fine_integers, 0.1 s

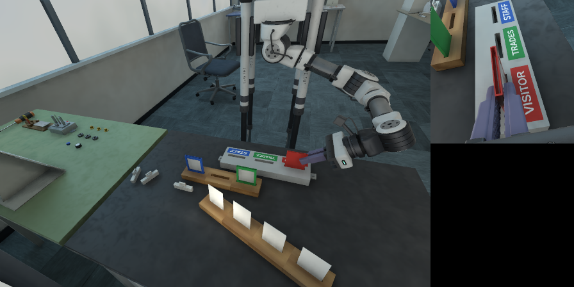R 694 126 71, -7 -83 -56, -100 8 1, 7. Base. Camera 1205 16 523, -74 -27 -62, -27 96 -9
69404,12559,7094,15521,-16834,8189,658,0,0,0

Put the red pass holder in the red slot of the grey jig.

69405,12557,6895,15532,-16843,8176,4658,-15,-13,0
